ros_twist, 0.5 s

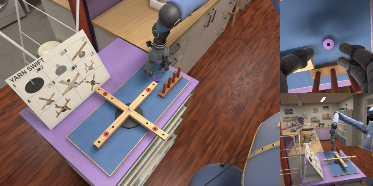R 719 -140 93, 0 1 -100, -39 -92 -1, 46, tips 0 -35 176, 15 34 178, -15 34 178. Camera 408 522 908, 31 -50 -81, -85 -53 0

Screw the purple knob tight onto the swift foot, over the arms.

twist: {linear: {x: 0.003, y: -0.013, z: -0.030}, angular: {x: 0.00, y: 0.00, z: -0.03}}
gripper: {position: 0.046}
thumb: {thumb_x: 0.000, thumb_y: 0.000, thumb_z: 0.000}
index: {index_x: 0.000, index_y: 0.000, index_z: 0.000}
middle: {middle_x: 0.000, middle_y: 0.000, middle_z: 0.000}
